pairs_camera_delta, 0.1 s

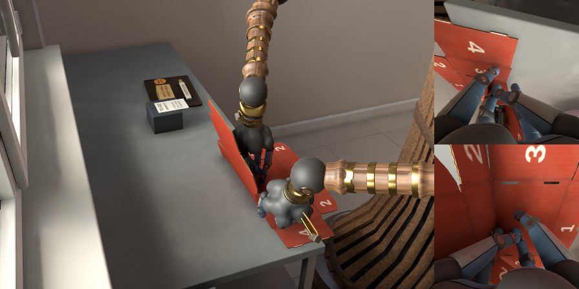R 105 88 1400, 2 83 55, 90 23 -37, 0, tips 0 28 160, 33 4 189, -1 35 190, -31 4 189. L 158 197 1219, -15 46 88, -28 83 -48, 0, tips 0 -28 160, 32 -5 189, -1 -35 190, -32 -4 190. Base. Camera 1675, 0 -83 -56

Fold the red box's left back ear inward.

R: position x=-1 y=+8 z=+7 rotation rx=+0.2 ry=-0.3 rz=+1.0 thumb thumb_x=+0 thumb_y=+1 thumb_z=-1 index index_x=-4 index_y=+3 index_z=-1 middle middle_x=-2 middle_y=-9 middle_z=-2 ring ring_x=+0 ring_y=-1 ring_z=+0 | L: position x=+11 y=-6 z=+15 rotation rx=-1.4 ry=-7.5 rz=-13.0 thumb thumb_x=+0 thumb_y=+1 thumb_z=+0 index index_x=+0 index_y=+0 index_z=+0 middle middle_x=+1 middle_y=+3 middle_z=-1 ring ring_x=+0 ring_y=+1 ring_z=+0 | base forward=+0 left=+0 turn_left=+0.0
